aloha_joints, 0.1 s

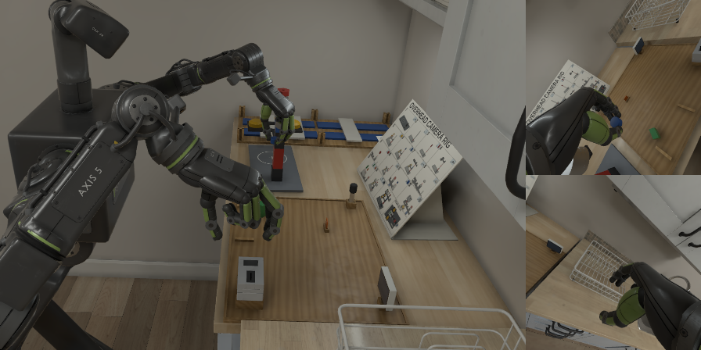R joints 120 86 -70 121 88 -96 38, 367 -383 1252, 17 -2 -99, 98 -10 17, 59, tips 15 10 124, 24 84 125, 6 84 125, -10 41 66, -21 39 60. L joints 82 67 -57 116 86 -81 19, 451 254 1125, -1 2 -100, -87 49 2, 13, tips 14 -29 124, 24 -57 125, 6 -59 125, -10 -43 56, -22 -41 51. Torso joints 449. Base. Camera 361 -1005 1667, 4 89 -46, 100 -2 5
[1.432, 1.165, -0.993, 2.016, 1.500, -1.409, 0.323, 0.14, 0.014, -0.029, 0.124, 0.024, -0.057, 0.125, 0.006, -0.059, 0.125, -0.010, -0.043, 0.056, -0.022, -0.041, 0.051, 2.094, 1.509, -1.219, 2.120, 1.529, -1.672, 0.669, 0.62, 0.015, 0.010, 0.124, 0.024, 0.084, 0.125, 0.006, 0.084, 0.125, -0.010, 0.041, 0.066, -0.021, 0.039, 0.060, 0.449, 0.000, 0.000, 0.000]

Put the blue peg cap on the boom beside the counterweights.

[1.478, 1.171, -0.944, 1.838, 1.628, -1.482, 0.047, 0.00, 0.015, -0.047, 0.119, 0.022, -0.049, 0.122, 0.005, -0.050, 0.121, -0.010, -0.042, 0.056, -0.021, -0.041, 0.051, 2.094, 1.509, -1.219, 2.120, 1.529, -1.672, 0.669, 0.62, 0.015, 0.009, 0.124, 0.024, 0.084, 0.125, 0.006, 0.084, 0.125, -0.010, 0.041, 0.066, -0.021, 0.039, 0.060, 0.449, 0.000, 0.000, 0.000]
